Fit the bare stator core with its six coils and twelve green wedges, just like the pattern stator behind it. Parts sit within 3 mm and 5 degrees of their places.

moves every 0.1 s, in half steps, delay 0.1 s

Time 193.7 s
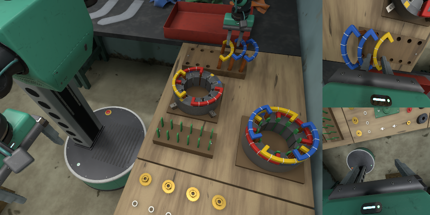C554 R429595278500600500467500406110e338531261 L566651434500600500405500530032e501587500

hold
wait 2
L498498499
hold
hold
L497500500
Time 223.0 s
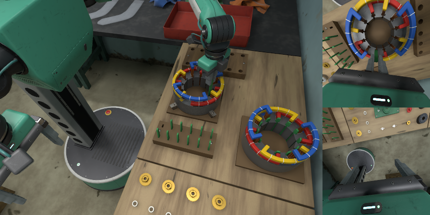C554 R429595277500600500467500406110e338531261 L532645374500600500574500567012e510587464

L497500503
L498500506
L497502507
L496504505
L499506502
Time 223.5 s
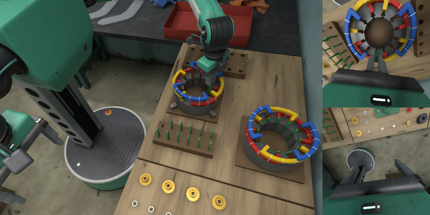C554 R429595277500600500467500406110e338531261 L532645375500600500574500567012e510588465

L499508502
L499506502
L499502502
L499500502
hold
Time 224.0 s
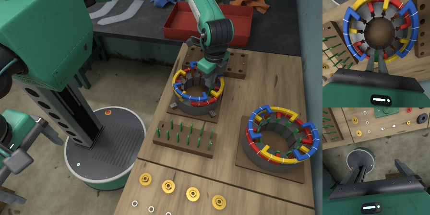C554 R429595277500600500467500406110e338531261 L532647375500600500574500567012e510588465

hold
L499510502
L499526502
L499544502
L500554503e499524494
L499550504e498522499
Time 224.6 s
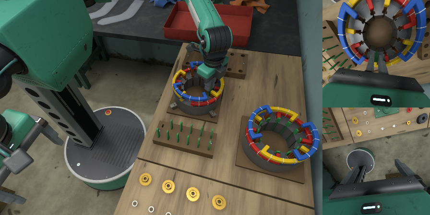C554 R429595277500600500467500406110e338531261 L532656375500600500574500567012e510592464

L497538503e498518499
L497522503e500510497
L499510502500500500510
L499502502500500500509
L499496502
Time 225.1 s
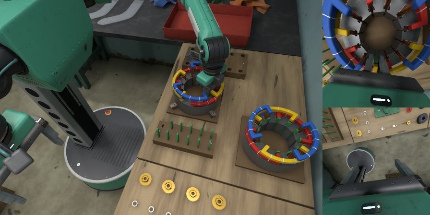C554 R429595277500600500467500406110e338531261 L532662375500600500574500567021e510595464

L500484503
L500466503
L496446502
L493432499
L468444479500494500500
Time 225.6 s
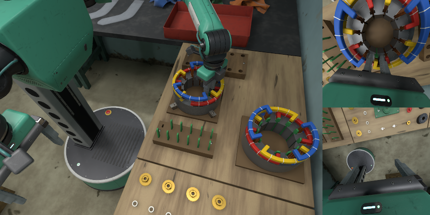C554 R429595277500600500467500406110e338531261 L532654375500600500574500567021e510592464

L433466449500488500508
L409486432500480500500
L402494424500470500500
L401498425500466500500
L401498428500466500500
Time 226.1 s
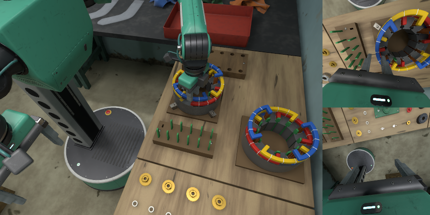C554 R429595277500600500467500406110e338531261 L512648359500600500560500580029e511588454

L403498429500466500500
L404500428499466502500
L410510433499470502500
L423522443500476500500
L446530462500486500500
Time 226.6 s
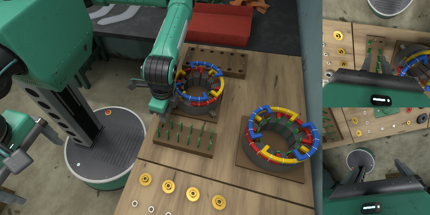C554 R429595277500600500467500406110e338531261 L486650338500600500533500594029e507590428

L474532481
L493522497499498502500
hold
L497500503
hold
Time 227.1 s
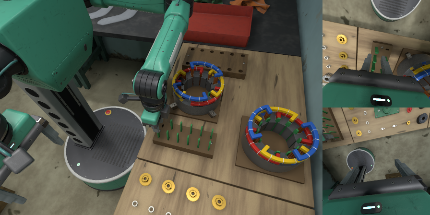C554 R429595278500600500467500406110e338531261 L483655335500600500530500595029e506593425

L499498502
hold
hold
L500498503
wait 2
L491514505
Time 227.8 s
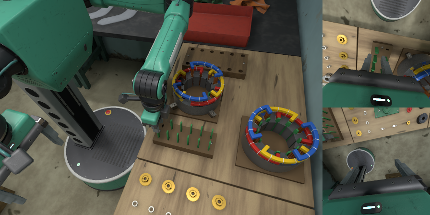C554 R429595277500600500467500406110e338531261 L483655335500600500530500595029e505593425

L482532509498500499500
L485540509
L495536503
L497522503
L499508502500500500479
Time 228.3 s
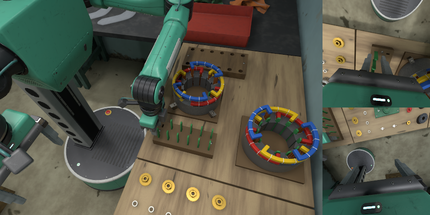C554 R429595277500600500467500406110e338531261 L480663336500600500530500595029e505597425

L499500502
hold
hold
L500496503
L500480503500500500495
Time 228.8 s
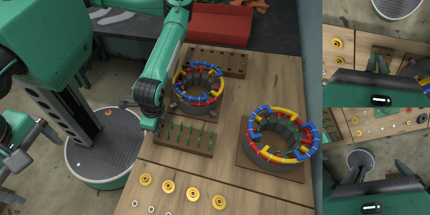C554 R429595277500600500467500406110e338531261 L480664336500600500530500595012e505598425

L499458502
L497434503
L499416504
L501392506
L507382511
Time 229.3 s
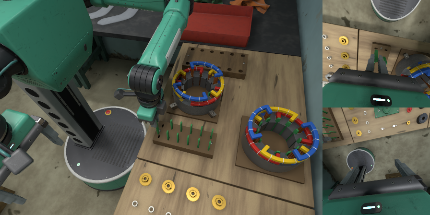C554 R429595277500600500467500406110e338531261 L481648336500600500530500595012e506591425

L530398532
L559420558
L581456578
L592480587
L595496589
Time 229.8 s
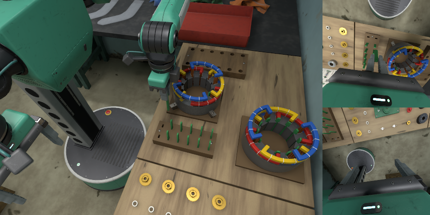C554 R429595278500600500467500406110e338531261 L497628351500600499530501595012e510580443

L595498587e506500587
L596500588e502498587
L595500589
L593502588
L590508583
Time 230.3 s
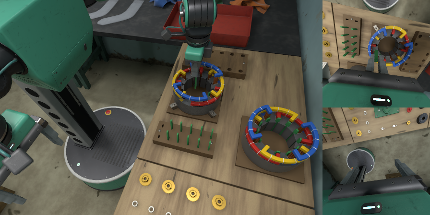C554 R429595277500600500467500406110e338531261 L520628372500600500530500595012e510580462

L571538555
L550566525
L529566505
L514546498
L504522498
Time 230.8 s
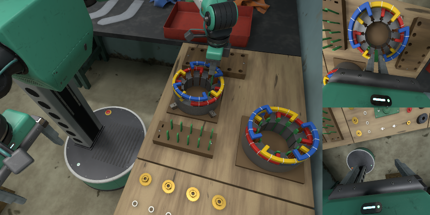C554 R430595277500600500467500406110e338531261 L535641382500600500530500595012e510587471

hold
L499498502
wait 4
L497498503
hold
hold
hold
L500500500
L503504500
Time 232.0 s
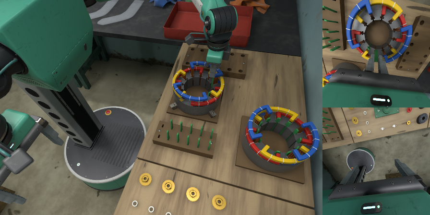C554 R429595278500600500467500406110e338531261 L535642382500600500530500595012e510588471

L506506499
L507506498
L504506498
L503508500
L500508503
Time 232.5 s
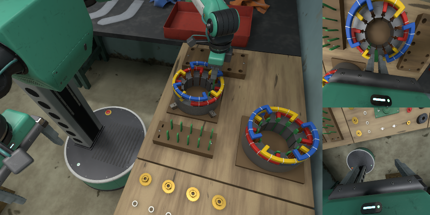C554 R429595277500600500467500406110e338531261 L537644381500600500530500595012e510589469

hold
L497500503
L496500502
L495500503
L495502503
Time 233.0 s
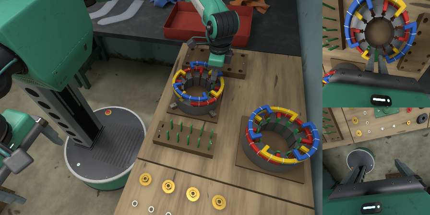C554 R429595278500600500467500406110e338531261 L537645381500600500530500595012e510589470

L497506503
L499510502
L500508500
hold
hold
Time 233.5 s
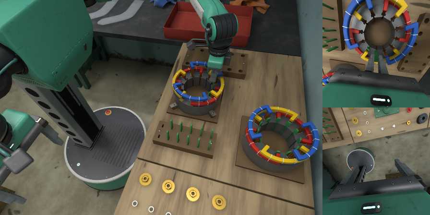C554 R429595278500600500467500406110e338531261 L536647381500600500530500595012e510590469

L499498502
hold
L499504502
L499520502
L499538502
L499552504
L499554504
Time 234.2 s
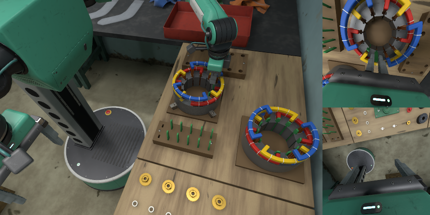C554 R429595278500600500467500406110e338531261 L536653381500600500530500595012e510594469

L499542502498500499500
L499528502
L499514502
L497504503500500500510
L497500503500500500509
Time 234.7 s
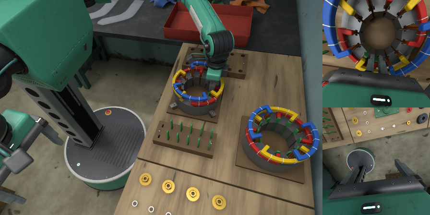C554 R429595278500600500467500406110e338531261 L537662381500600500530500595012e509597469

hold
L499498502
L499490502
L499472502
L497452500
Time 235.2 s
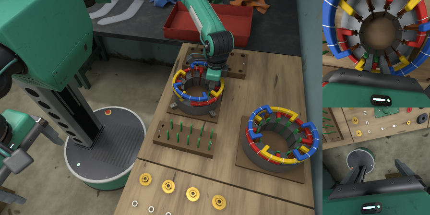C554 R429595277500600500467500406110e338531261 L536662381500600500530500595021e509597469

L491434495
L474434481500500500508
L441458452e506476461
L414482425
L403494414
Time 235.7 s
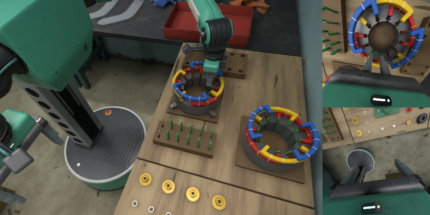C554 R429595278500600500467500406110e338531261 L528648374500600500530500595021e511590463

L401498415
L402500418
L405504421
L416514429
L433526443
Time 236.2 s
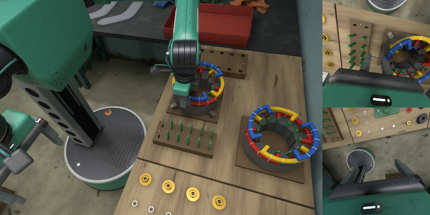C554 R429595277500600500467500406110e338531261 L505648353500600500530500595029e510591445

L458532466
L482528488
L496514499
hold
hold
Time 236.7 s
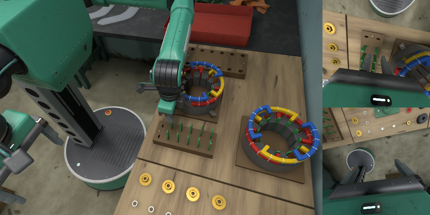C554 R429595278500600500467500406110e338531261 L495655344500600500530500595029e508595436

L491516505
L484534507
L487542507
L493536505
L496522502
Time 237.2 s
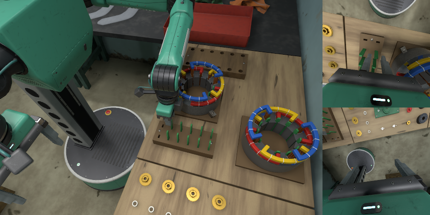C554 R429595277500600500467500406110e338531261 L493662345500600500530500595029e508599436

L499508502500500500479
hold
hold
hold
L497494503
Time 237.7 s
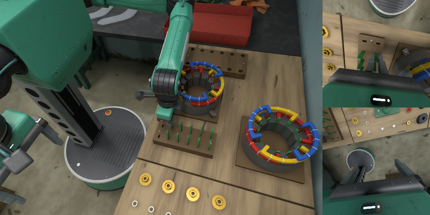C554 R429595277500600500467500406110e338531261 L493664345500600500530500595012e508600436

L497478503500500500495
L499458502
L499434502
L499412504
L502392507500494500500
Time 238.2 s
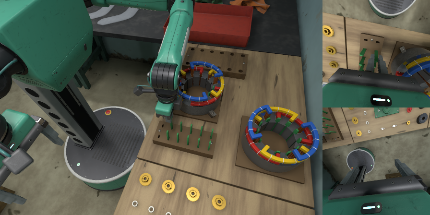C554 R429595277500600500467500406110e338531261 L493656345500600500530500595012e508595436

L508382512500488500500
L531398538500480500500
L556424568500472500500
L576458590502468501500
L586484598502470501500
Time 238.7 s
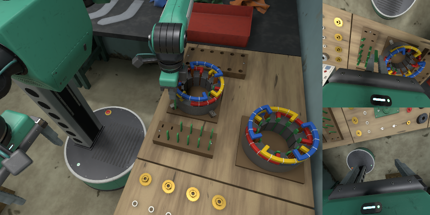C554 R429595277500600500467500406110e338531261 L501628355500600499513501599012e510581449

L587498599500470500500
L589500600500468500500
L587502599500470500500
L584508593501474498500e489500574
L568538568501482498500
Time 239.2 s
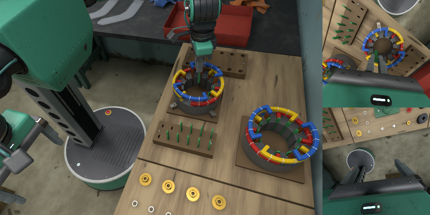C554 R429595278500600500467500406110e338531261 L525628380499600499485501599012e509582473

L551566541500490500500
L529568518
L515546507
L504522501
L499506502
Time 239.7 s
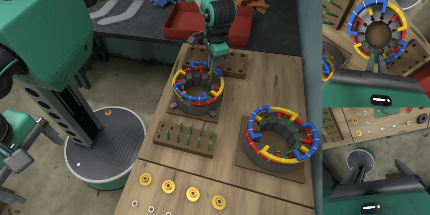C554 R430595277500600500467500406110e338531261 L535641388499600500479500598012e508588477

hold
hold
hold
L502500501
L506504502
L507506503
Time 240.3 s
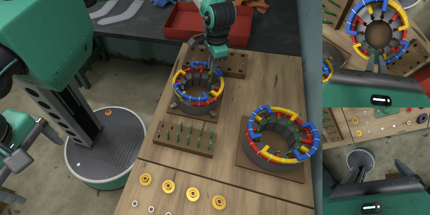C554 R429595278500600500467500406110e338531261 L536643388500600500479500598012e508589477

L507506503
L504508501
L500508500
L499506502
L497502503
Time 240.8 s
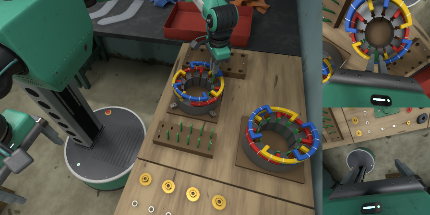C554 R429595278500600500467500406110e338531261 L537645388500600500479500598012e509590477

L495500503
hold
L496502502
L497506500
L499508502
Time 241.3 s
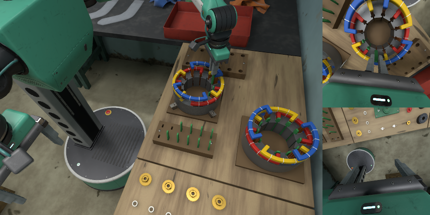C554 R429595278500600500467500406110e338531261 L537646389500600500479500598012e509590477

L499508502
hold
hold
hold
L499514502
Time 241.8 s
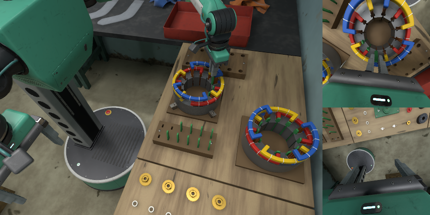C554 R429595278500600500467500406110e338531261 L537648388500600500479500598012e508591477

L499534502
L500550503
L500554503
L497546503
L497534503
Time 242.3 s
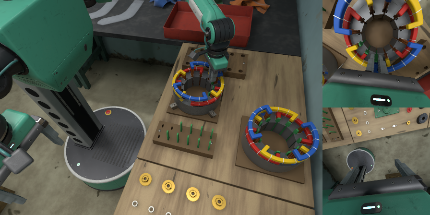C554 R429595278500600500467500406110e338531261 L537659389499600500479500598012e508597476

L497518503
L499506502500500500510
L499498502500500500509
hold
L499498502
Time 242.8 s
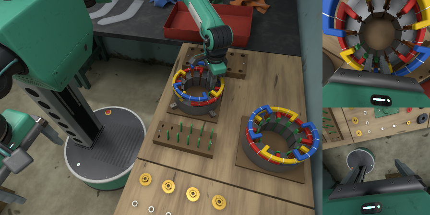C554 R429595278500600500467500406110e338531261 L537662389500600500479500598021e508598476

L499494502
L499478502
L499458502
L492438494
L481432482500502500508
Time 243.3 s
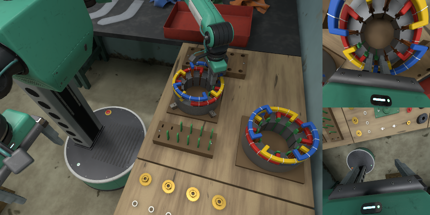C554 R429595278500600500467500406110e338531261 L537656388500600500479500598021e508595476

L455450448500508500500
L429478417500516500500
L417492399500526500500e511492414
L415496398500532500500
L415498401500532500500
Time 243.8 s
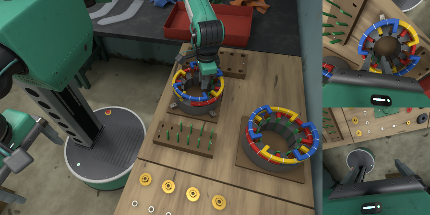C554 R429595277500600500467500406110e338531261 L522648370500600500493500600029e511591459

L412498398498534499500
L415498398498534499500
L417500402500532500500
L424512410500526500500
L433524423497520500500
